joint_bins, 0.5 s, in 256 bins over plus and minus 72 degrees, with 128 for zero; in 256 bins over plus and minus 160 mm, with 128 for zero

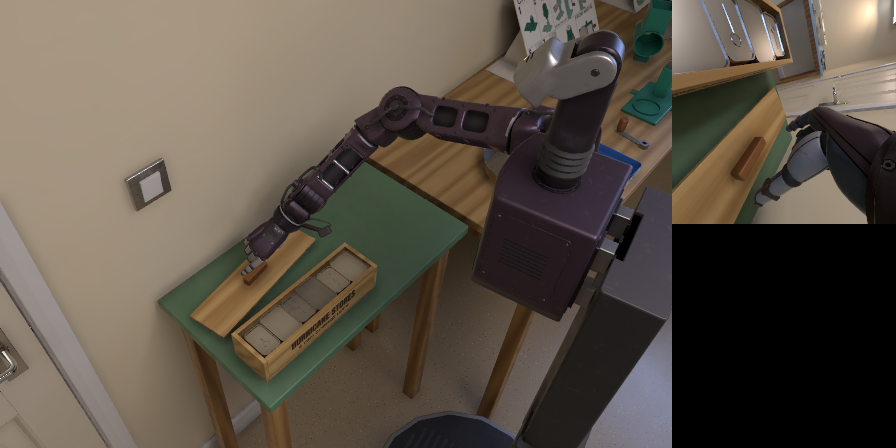R joints 82 6 -135 63 48 1 14, 587 61 966, 49 -2 -87, 3 100 0, 60, tips 13 -10 103, 13 88 104, 5 36 62, -8 34 55, -18 32 50. Torso joints 859. Base. Camera -37 709 2039, 37 -57 -74, -84 -55 0

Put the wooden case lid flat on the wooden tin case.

122 119 117 109 129 140 134 190 128 128 128 128 128 128 128 128 128 128 128 128 128 128 128 128 128 128 128
